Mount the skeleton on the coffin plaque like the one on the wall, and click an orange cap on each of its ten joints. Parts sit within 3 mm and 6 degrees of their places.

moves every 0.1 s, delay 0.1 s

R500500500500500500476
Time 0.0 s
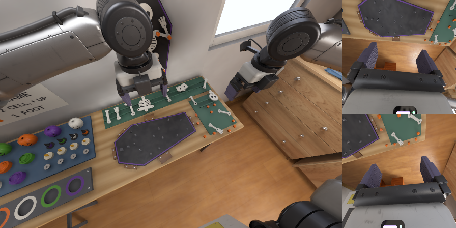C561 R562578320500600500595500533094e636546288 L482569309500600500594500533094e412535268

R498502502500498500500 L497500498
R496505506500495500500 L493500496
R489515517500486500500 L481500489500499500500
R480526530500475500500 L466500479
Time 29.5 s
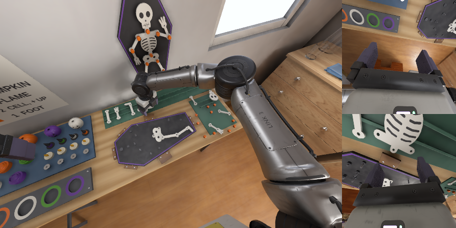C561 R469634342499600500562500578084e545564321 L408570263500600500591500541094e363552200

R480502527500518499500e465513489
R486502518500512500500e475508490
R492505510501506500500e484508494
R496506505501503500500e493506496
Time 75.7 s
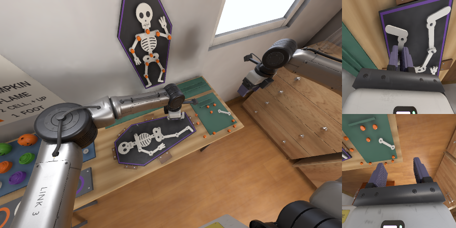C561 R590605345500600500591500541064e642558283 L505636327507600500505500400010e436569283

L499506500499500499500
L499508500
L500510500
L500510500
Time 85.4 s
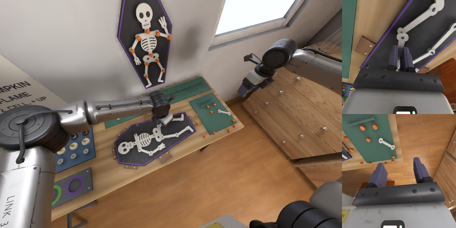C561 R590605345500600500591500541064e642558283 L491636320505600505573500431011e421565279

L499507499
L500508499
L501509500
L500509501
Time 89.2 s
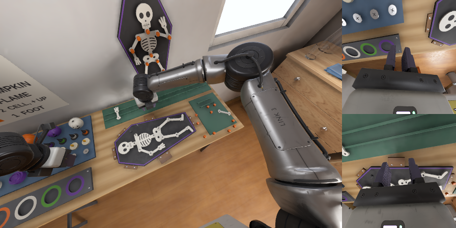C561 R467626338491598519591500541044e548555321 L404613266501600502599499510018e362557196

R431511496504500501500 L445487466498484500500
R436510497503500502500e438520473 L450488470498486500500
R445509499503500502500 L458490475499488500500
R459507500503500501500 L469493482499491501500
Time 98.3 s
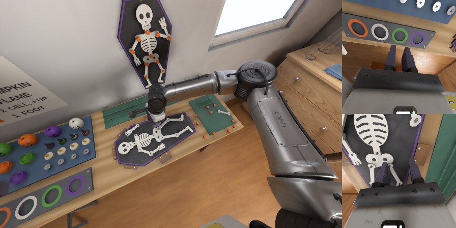C561 R481634319479597488448499586044e569568323 L371606246500600500591500541018e365569165

R570499515501517496500e563493487 Le500500500
R570501514501517496500e561494483
R570502514501517496500 Le500505499
R569499515501517496500
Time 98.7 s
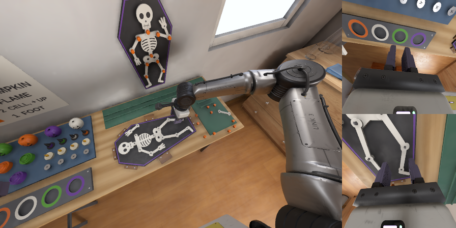C561 R510634325482598495471500596044e596565319 L371606246500600500591500541018e365570165

R569502514500517496500e555501471
R569499514500517496500e550497469
R569500514500517496500e548500466
R568500515500517496500e544502465
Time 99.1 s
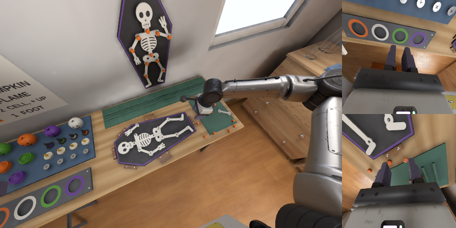C561 R538633331486599499495500600044e619564307 L371605246500600500591500541018e365569165

R566501513500516497500e538504465
R559500512499515497500
R551500510499513497500
R537501508500509498500
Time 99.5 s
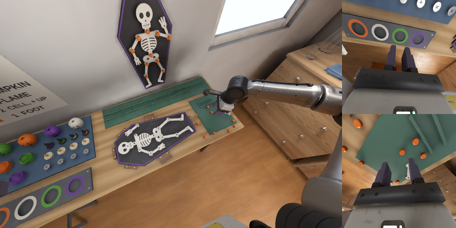C561 R565634337491600502518500598044e635565293 L371605246500600500591500541018e365569165

R526504506500506498500
R515507503500504499500
R507508502
R502507500
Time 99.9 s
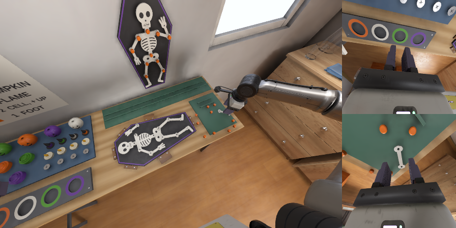C561 R578635339493600502529500596044e640567287 L371605246500600500591500541018e365569165

R500505500
hold
hold
hold
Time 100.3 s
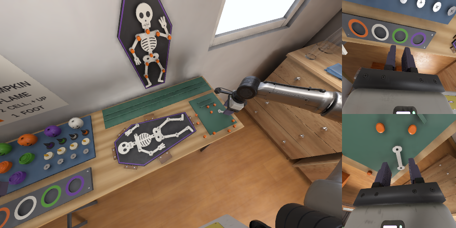C561 R578637339493600502529500596044e640568287 L371605246500600500591500541018e365569165

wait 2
R499504501500500500475
R499508501
R500512500
R500512500
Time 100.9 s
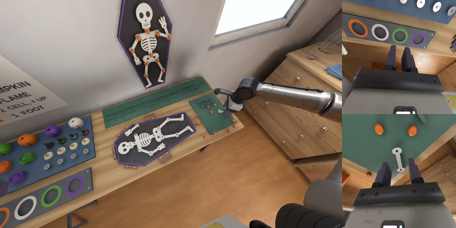C561 R578639339493600502529500596039e640568287 L371605246500600500591500541018e365569165

R500511500
R500509500
R500506500
R500504500
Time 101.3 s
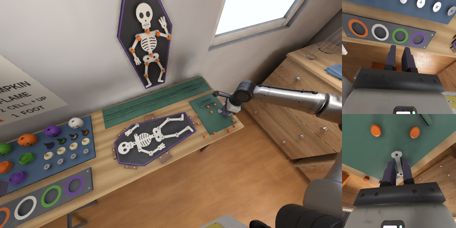C561 R578644339493600502529500596019e639569288 L371605246500600500591500541018e365569165

hold
hold
R500500500500500500481
hold
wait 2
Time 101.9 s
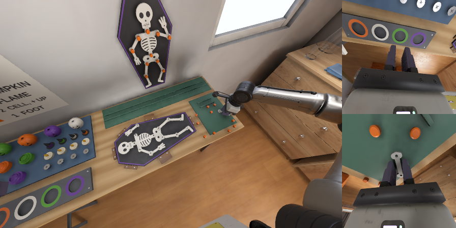C561 R578644339493600502529500596019e639569289 L371605246500600500591500541018e365569165

hold
hold
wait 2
R500496500
R499490500500501500500
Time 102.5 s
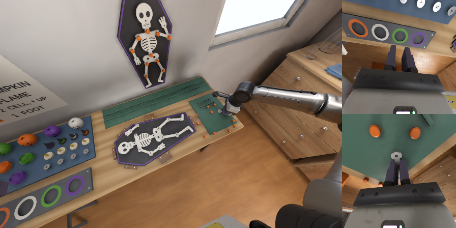C561 R578644339493600502529500596009e639569289 L371605246500600500591500541018e365569165

R492480498500503500500
R480473496500506500500e494490506
R461477492500511500500e483488519
R444486488500516500500
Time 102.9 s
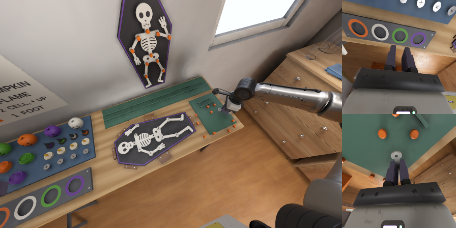C561 R574637339493600503533500594009e639567289 L371605246500600500591500541018e365569165

R433495485499519500500
R429499483499521500500e453494541
R428500483500522500500e447494541
R428500484501522500500e443496538
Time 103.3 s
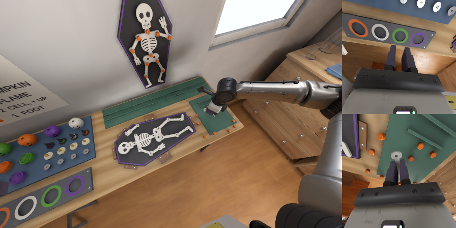C561 R549634333495600504556500583009e624564303 L371605246500600500591500541018e365569165

R429500484500522501500e439498534
R428501484500522501500e435500530
R428499484500522501500e432500525
R429500483500521501500e429501519
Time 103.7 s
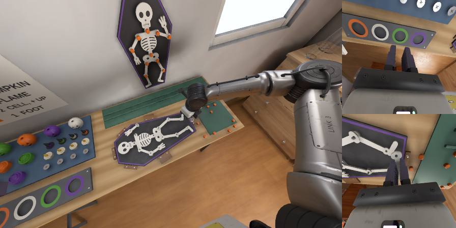C561 R519633326496600506579500562009e599562317 L371605246500600500591500541018e365569165

R429500483500521500500
R429499484500522500500
R430499484500522501500
R431500484501521501500e429504496
